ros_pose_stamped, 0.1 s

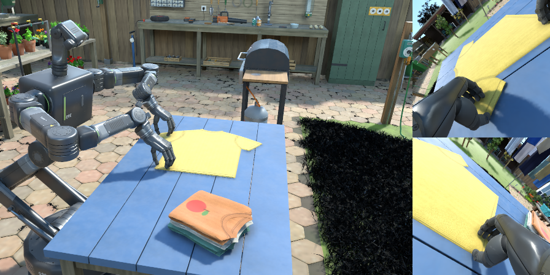R 559 -51 15, 1 0 -100, 99 14 1, 33, tips 15 23 124, 21 71 125, 4 71 125, -12 70 122, -28 73 109. L 432 225 16, 0 0 -100, -99 -15 0, 34, tips 15 -22 124, 21 -71 125, 4 -71 125, -12 -71 122, -28 -73 109. Base. Camera 1117 -1185 708, -28 86 -42, 95 32 2
right_pose: {position: {x: 0.5591, y: -0.0507, z: 0.0154}, orientation: {x: 0.655, y: 0.756, z: 0.003, w: 0.002}}
right_gripper: {position: 0.0333}
right_thumb: {thumb_x: 0.0151, thumb_y: 0.0227, thumb_z: 0.1241}
right_index: {index_x: 0.0209, index_y: 0.0711, index_z: 0.1253}
right_middle: {middle_x: 0.0040, middle_y: 0.0709, middle_z: 0.1249}
right_ring: {ring_x: -0.0124, ring_y: 0.0704, ring_z: 0.1218}
right_little: {little_x: -0.0275, little_y: 0.0729, little_z: 0.1093}
left_pose: {position: {x: 0.4316, y: 0.2255, z: 0.0159}, orientation: {x: -0.758, y: 0.653, z: -0.002, w: 0.001}}
left_gripper: {position: 0.0339}
left_thumb: {thumb_x: 0.0146, thumb_y: -0.0216, thumb_z: 0.1245}
left_index: {index_x: 0.0208, index_y: -0.0706, index_z: 0.1254}
left_middle: {middle_x: 0.0041, middle_y: -0.0706, middle_z: 0.1250}
left_ring: {ring_x: -0.0124, ring_y: -0.0711, ring_z: 0.1217}
left_little: {little_x: -0.0276, little_y: -0.0730, little_z: 0.1093}
base: {forward: 0.0000, left: 0.0000, turn_left: 0.000}

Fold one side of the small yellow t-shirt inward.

right_pose: {position: {x: 0.5610, y: -0.0501, z: 0.0113}, orientation: {x: 0.655, y: 0.756, z: -0.001, w: 0.000}}
right_gripper: {position: 0.0256}
right_thumb: {thumb_x: 0.0151, thumb_y: 0.0267, thumb_z: 0.1241}
right_index: {index_x: 0.0208, index_y: 0.0667, index_z: 0.1252}
right_middle: {middle_x: 0.0040, middle_y: 0.0675, middle_z: 0.1249}
right_ring: {ring_x: -0.0124, ring_y: 0.0654, ring_z: 0.1218}
right_little: {little_x: -0.0275, little_y: 0.0681, little_z: 0.1093}
left_pose: {position: {x: 0.4347, y: 0.2261, z: 0.0133}, orientation: {x: -0.758, y: 0.653, z: -0.002, w: 0.001}}
left_gripper: {position: 0.0252}
left_thumb: {thumb_x: 0.0148, thumb_y: -0.0264, thumb_z: 0.1244}
left_index: {index_x: 0.0208, index_y: -0.0657, index_z: 0.1254}
left_middle: {middle_x: 0.0041, middle_y: -0.0666, middle_z: 0.1250}
left_ring: {ring_x: -0.0124, ring_y: -0.0661, ring_z: 0.1217}
left_little: {little_x: -0.0276, little_y: -0.0683, little_z: 0.1093}
